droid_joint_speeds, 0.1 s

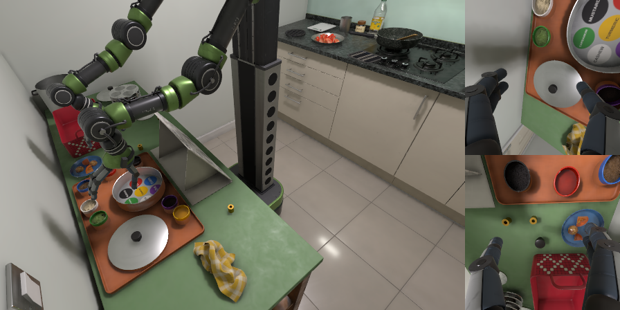R joints -7 49 27 5 -116 8, 639 -142 1011, 0 0 -100, 100 0 0, 126, tips 0 -75 146, 12 74 147, -12 74 147. L joints 0 36 58 1 -106 2, 722 225 1044, 47 1 -88, -88 -4 -47, 111, tips 0 65 146, 12 -63 147, -12 -63 147. Torso joints 830. Base. Camera 731 878 1627, -44 -59 -67, -76 64 -6

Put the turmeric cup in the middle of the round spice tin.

[0.00, -0.01, 0.02, 0.00, -0.01, 0.00, 0.00, 0.000, 0.000, 0.000, 0.000, 0.000, 0.000, 0.000, 0.000, 0.000, 0.15, -0.07, 0.05, 0.29, -0.22, 0.48, 0.26, 0.000, -0.049, 0.000, 0.000, 0.049, -0.001, 0.000, 0.049, -0.001, 0.000, 0.000, 0.000, 0.00]
